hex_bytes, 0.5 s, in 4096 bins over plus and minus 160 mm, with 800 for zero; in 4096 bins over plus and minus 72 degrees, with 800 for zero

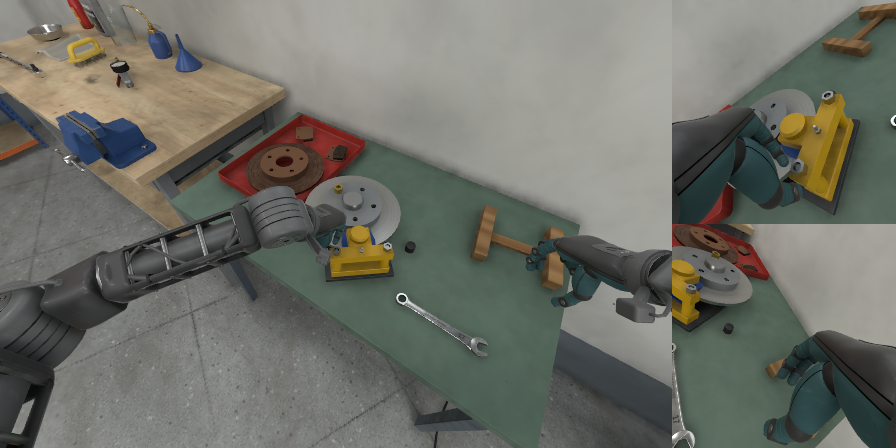R 365 435 208, 1 100 0, -9 0 100, 51, tips 15 14 124, 23 80 125, 6 80 125, -10 40 66. L -12 506 327, 0 100 0, -57 0 -82, 14, tips 18 -26 125, 15 -66 126, 7 -44 74, -10 -40 66. Base. Camera 624, 0 79 61, 100 0 0

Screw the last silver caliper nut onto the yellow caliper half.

80080080080080080076F8008008008008008008008008008008008008D17BD804800800800E017F37FF7FD80881A7F0800800800800800800801800800
